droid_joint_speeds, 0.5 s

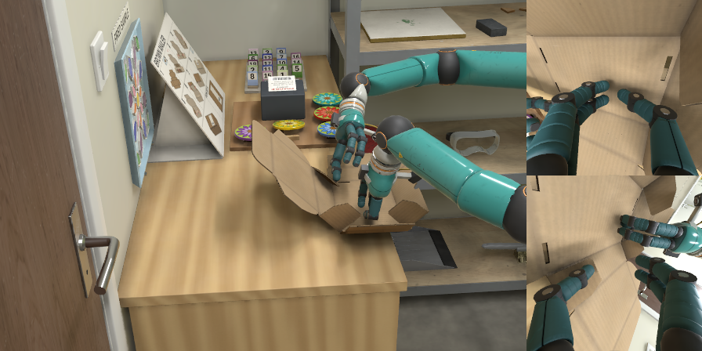R joints 91 66 -51 83 130 -50 -87, 645 -99 68, 21 86 -46, -37 50 78, 58, tips 0 -38 146, 12 37 146, -12 38 147. L joints 112 49 -65 85 92 -73 -33, 608 4 22, 14 -39 -91, 8 92 -38, 11, tips 0 13 144, 12 -15 146, -12 -15 146. Torso joints 313. Base. Camera 820 1253 801, 0 -88 -48, -100 2 -4

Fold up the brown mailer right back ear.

[-0.14, 0.17, 0.17, -0.10, 0.30, -0.27, -0.24, 0.53, 0.000, -0.002, 0.000, 0.000, 0.000, 0.000, 0.000, 0.000, 0.000, 0.00, 0.00, 0.00, 0.00, 0.00, 0.00, 0.00, 0.69, 0.000, 0.000, 0.000, 0.000, 0.000, 0.000, 0.000, 0.000, 0.000, 0.001, 0.000, 0.000, 0.000]
